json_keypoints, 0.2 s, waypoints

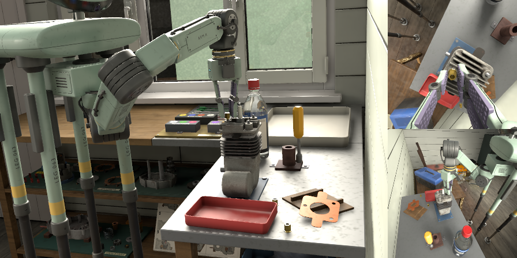R 510 202 235, 0 0 -100, 61 79 0, 19. Base. Camera 1313 -813 536, -65 71 -26, 75 66 -8
{"arm": {"points": [509.9, 202.2, 354.7, 498.3, 186.8, 234.6, 522.1, 217.9, 234.7]}, "base": [0.0, 0.0, 0.000]}

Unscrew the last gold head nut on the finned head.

{"arm": {"points": [510.0, 202.2, 354.7, 503.1, 189.6, 234.7, 517.2, 215.1, 234.7]}, "base": [-0.1, 0.0, 0.000]}
